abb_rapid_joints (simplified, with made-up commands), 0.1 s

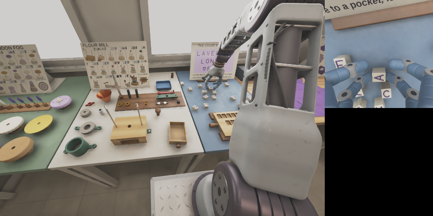R joints 20 45 81 0 54 80, 928 -230 26, 0 0 -100, -18 -98 0, 33, tips 18 -25 131, 18 24 131, -18 20 147, -18 -21 148. Torso joints 298. Base. Camera 322 182 489, 67 -7 -73, -10 -99 0
MoveAbsJ [20.5,45.3,81.1,0.0,53.6,80.2], v10, fine, tool0;
g_MoveTo 33.0;
Set_thumb [18.4,-24.7,130.5];
Set_index [18.4,24.3,130.6];
Set_middle [-18.4,20.1,147.4];
Set_ring [-18.4,-21.1,147.5];
Set_torso [298.1];
Set_base [0.0,0.0,0.0];

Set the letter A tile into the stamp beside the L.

g_MoveTo 33.4;
Set_thumb [18.4,-24.8,130.5];
Set_index [18.4,24.5,130.7];
Set_middle [-18.4,13.9,145.9];
Set_ring [-18.4,-14.6,146.0];
Set_base [0.0,0.2,0.0];
